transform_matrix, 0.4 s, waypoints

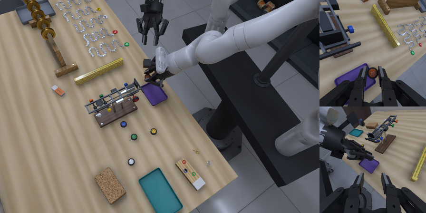R 468 -245 171, 38 69 -62, 71 -64 -27, 40. L 521 -124 106, 43 -43 -79, -34 -89 31, 25. Camera 744 364 828, -25 -41 -88, -91 40 7
right matrix: 0.585 0.715 0.383 0.468 0.338 -0.644 0.686 -0.245 0.737 -0.272 -0.618 0.171; gripper: 0.040
left matrix: 0.838 -0.337 0.429 0.521 -0.136 -0.890 -0.435 -0.124 0.529 0.306 -0.792 0.106; gripper: 0.025

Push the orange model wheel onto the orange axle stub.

right matrix: 0.585 0.715 0.382 0.468 0.338 -0.644 0.687 -0.245 0.737 -0.272 -0.618 0.170
left matrix: 0.899 -0.380 0.218 0.505 -0.178 -0.771 -0.612 -0.169 0.400 0.511 -0.761 0.141; gripper: 0.000
